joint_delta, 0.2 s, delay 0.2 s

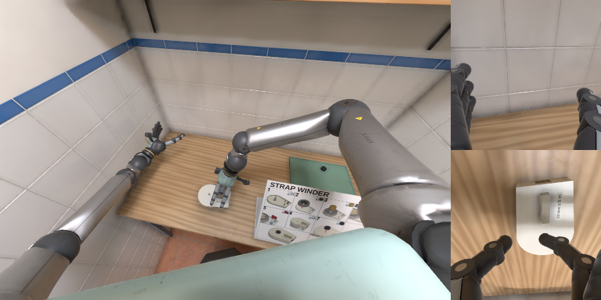R joints 83 30 -111 110 -54 -17 8, 453 -56 102, 10 22 -97, -91 41 0, 33, tips 0 -26 145, 23 96 135, 0 24 147, -23 98 133. L joints 30 33 -45 68 1 22 130, 763 173 204, 82 -58 3, -58 -82 -6, 126, tips 0 76 145, 23 -74 147, 0 -74 147, -23 -74 147. Torso joints 865. Camera 130 -12 767, 62 -12 -77, -18 -98 0

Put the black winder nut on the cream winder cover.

R534532501391488586469506t500497500i500506495m500503500r500504496 L500502501504499497501500t500500500i500500500m500500500r500500500 T498
